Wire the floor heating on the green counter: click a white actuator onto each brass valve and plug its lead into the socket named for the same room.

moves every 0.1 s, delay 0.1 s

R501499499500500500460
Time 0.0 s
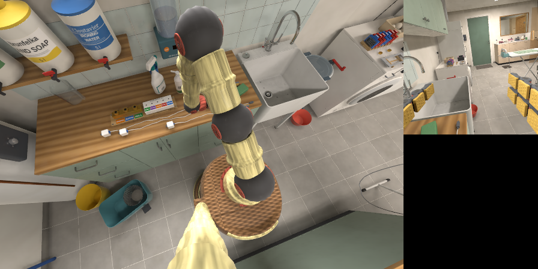C569 R559669371596507527526509404132e504561334

R497499498500500501460
R491499498499500503460
R479500497498499506500
R467502496497499510460
R455503494496499513460
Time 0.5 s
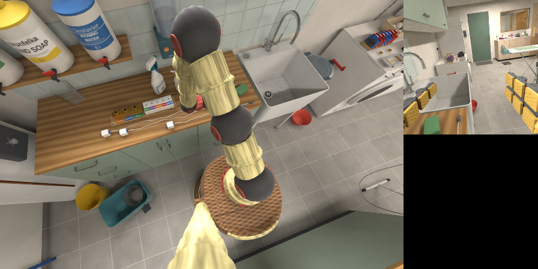C569 R553670370595512528527509404121e502560331

R448503494495499515460
R445504493495499516460
R445504494495499516460
R446504494494499516465
R446504495494499517500
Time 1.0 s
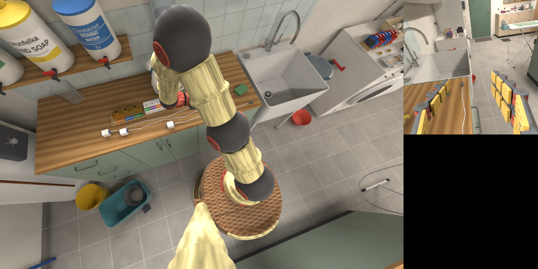C569 R526672368589537527526507404076e497551317

R446504494494500517500
R445504494495499516500
R445505494495499516500
R445505494495499517500
R446505494494499517500
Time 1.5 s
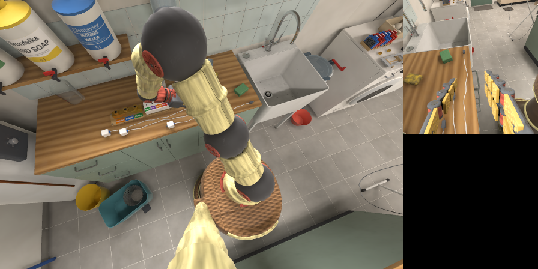C569 R499675365575562524526505404054e495547308

R446506494494499517500
R446506495494499516500
R446506495495499516500
R446506495495499517500
R447507494495499517500
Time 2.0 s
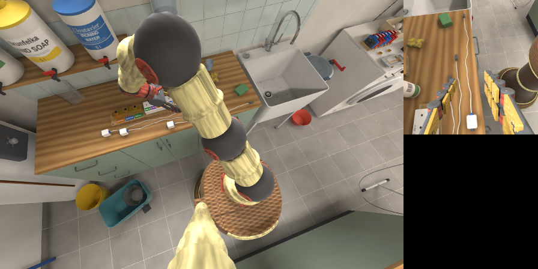C569 R471679362555581518527503404054e492547304

R447507494494499517500
R447508494494499517500
R447507495495499517500
R447508495495499516500
R447509494495499516500
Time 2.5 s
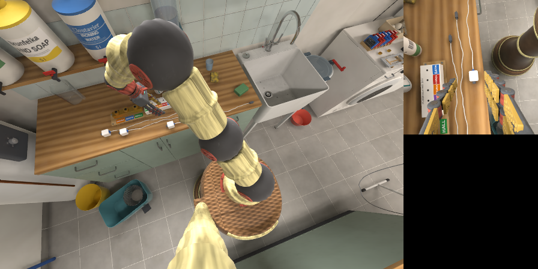C569 R444683359531595511528502404054e489549304

R447510494494499517500
R447510495495498517500
R448510495495498517500
R447511494495499517500
R448512494494499517500
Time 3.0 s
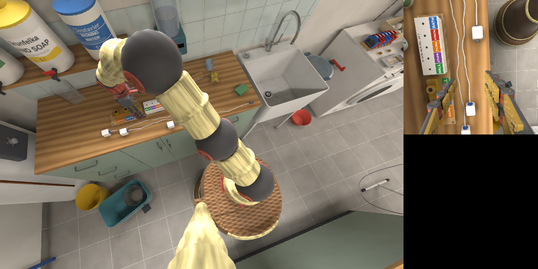C569 R417689357505600502530501405054e484554306

R448513495494499517500
R448513495495499517500
R448514495495499517500
R449515494495499517500
R450517494494499517500
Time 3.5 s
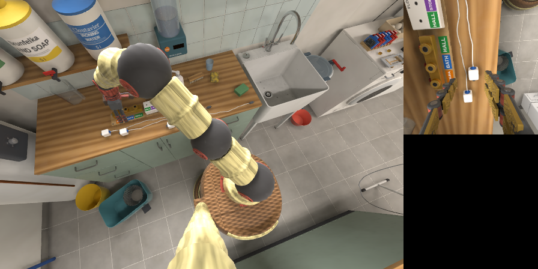C569 R390696354478597493531500405054e477564310

R450519494495499517500
R451522495495499517500
R452524494495499517500
R456526495495499517500
R462527495495499516500
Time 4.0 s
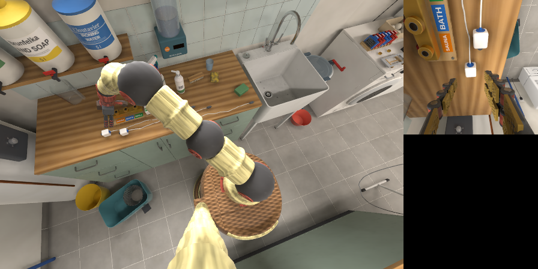C569 R364707351454587483533499406054e468580315

R472524496496500513500
R483518497497500509500
R492509498499500506500
hold
R502499499
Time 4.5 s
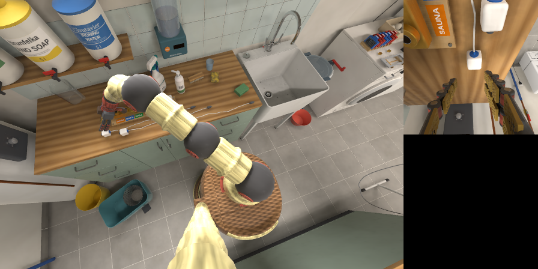C569 R354717349441578478534500406054e463594318

hold
hold
hold
hold
R502497498
R503496498
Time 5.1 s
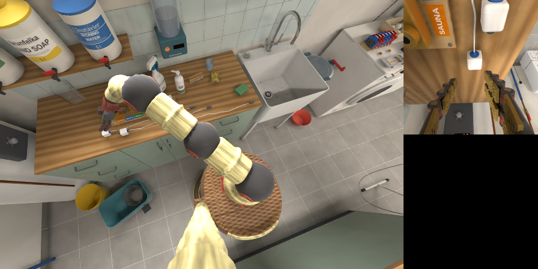C569 R353717349441578479534500406054e463595318

R503496498
hold
hold
R501503497
R500508496
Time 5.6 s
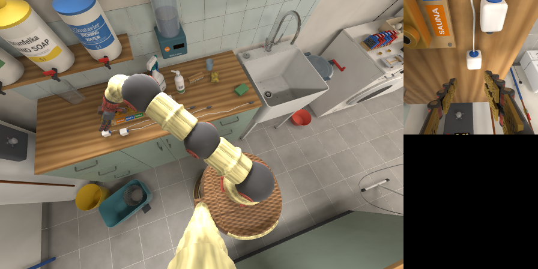C569 R354717349441578479534500406054e463594318

R498517493
R495523492
R494529490500499500500
R494529491
R495524494
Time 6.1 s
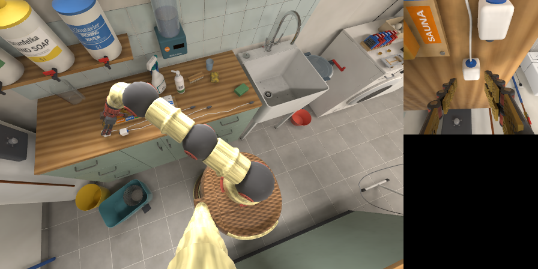C569 R351728346441578478535500406054e460602318

R496519496500500501460
R498512497500500501460
R499506498500501500460
hold
hold
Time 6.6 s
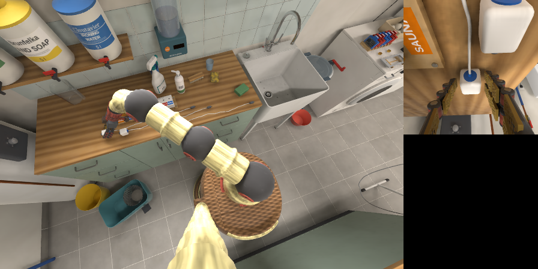C569 R349737345441578478534499406054e457611318

R502497498500500501460
R502498499500500501460
R502498499500500500462
hold
hold
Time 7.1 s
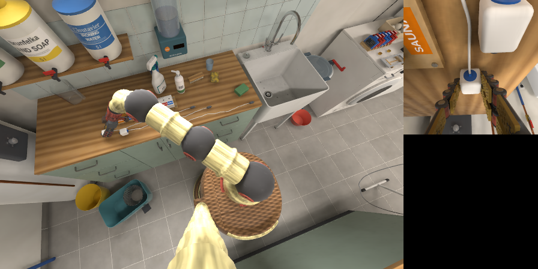C569 R349737345441578478534499406037e457611318

hold
R502495499501499500500
R502491499
R501485499503497498500
R501479499506496497500
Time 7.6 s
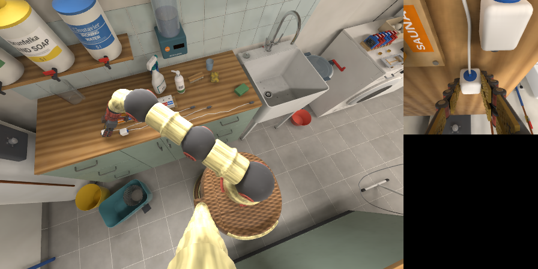C569 R349735345441578478535500406037e457610318

R501472500510493494500
R502469500512491493500
R501466501514490491500
R502467502515490491500
R502466503516489490500
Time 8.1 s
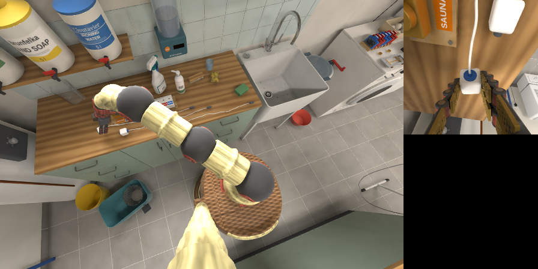C569 R349722345453587486549513413037e457600313

R503468503516489490500
R504468504516489490500
R505469504516489491500
R507469505516489491500
R508471505516489490500
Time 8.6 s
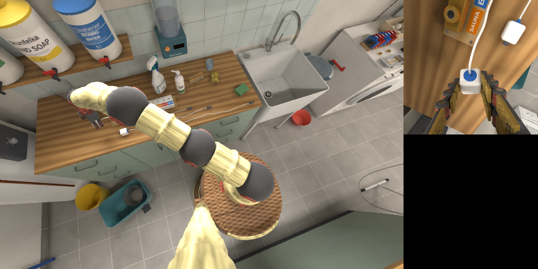C569 R350707348468595504567525430037e457591305

R510473507516489490500
R510475508516489490500
R512478509515489490500
R512479510516490490500
R513482511516489491500
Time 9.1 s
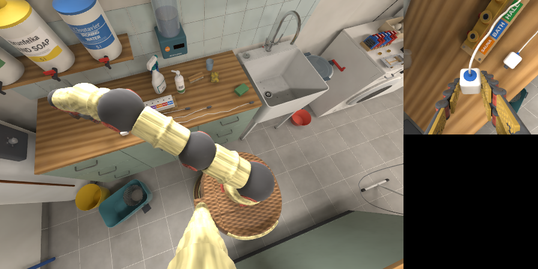C569 R354696352481595524583528452037e457585299

R514485512516489490500
R515488514516489490500
R513490515516489490500
R513494515516489490500
R512497515516489491500
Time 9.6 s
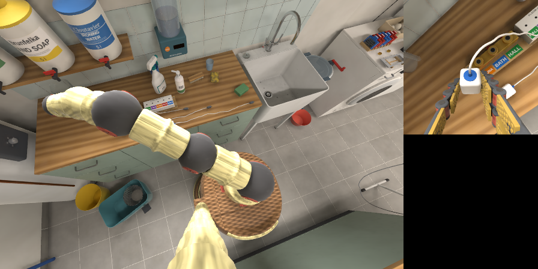C569 R359690360489588546594524477037e457581295

R511499516516489491500
R510501517516489491500
R507503518516490490500
R504506517516490490500
R501508515515490492500
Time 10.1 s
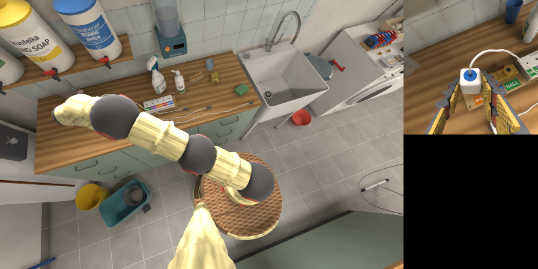C569 R363691369492575566599511500037e455583293

R500510513513491493500
R501509509509493495500
R502508506506496496500
R502506503
R502504501
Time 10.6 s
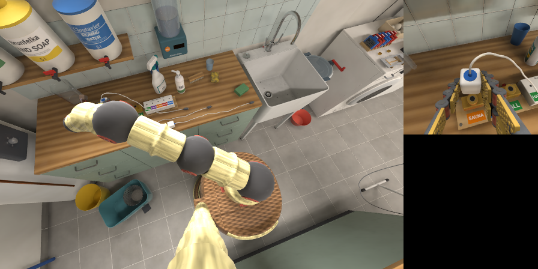C569 R362696374490564576599500513037e453590293

hold
hold
hold
R502498499501499500500
hold
R501502499
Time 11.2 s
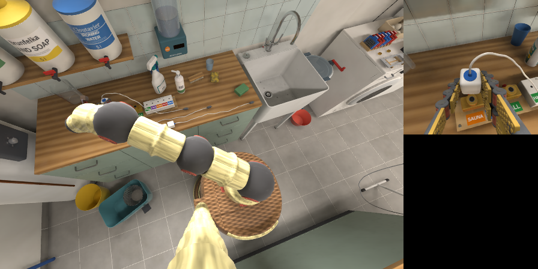C569 R362698374490563577599500514037e452591293

R501507499
R502518499
R502526500
R502532501500501500500
R501532501
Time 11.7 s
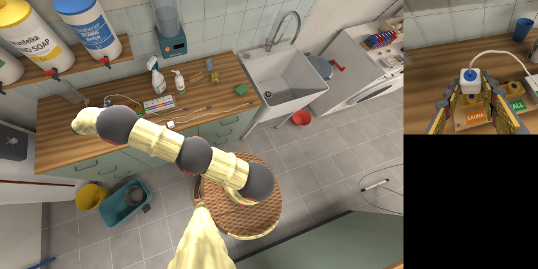C569 R362706375490563577599500513037e450596294

R502528500
R502523499
R502517499
R502514499
R502513499
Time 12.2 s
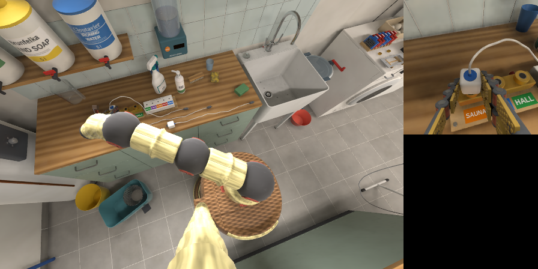C569 R362719375490563577599500513037e447607295

R502516499
R502516499
R502515499
hold
R502513499
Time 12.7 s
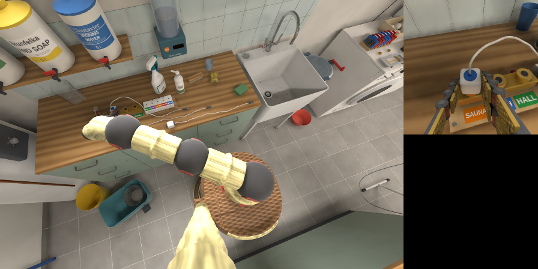C569 R360722376491562578599500512037e444613296

R502509499
R502505499
R502500499
R502496499
hold
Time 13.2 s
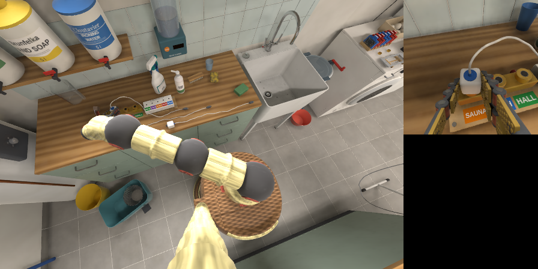C569 R361722376491563577599499512037e445612296

R502495498
hold
hold
R502495498500500501510
R502495498500500501508
